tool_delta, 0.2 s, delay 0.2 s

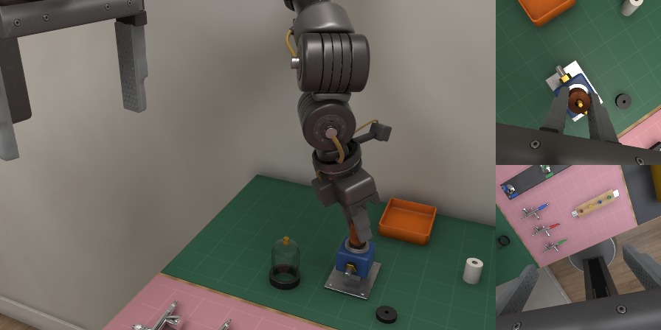R -135 150 385, 0 100 0, -61 0 -79, 110. L 175 456 695, 33 94 11, 32 0 -95, 24. Camera 553, 0 45 89, 100 0 0

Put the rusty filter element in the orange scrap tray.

R500500500 L505500486500500500494
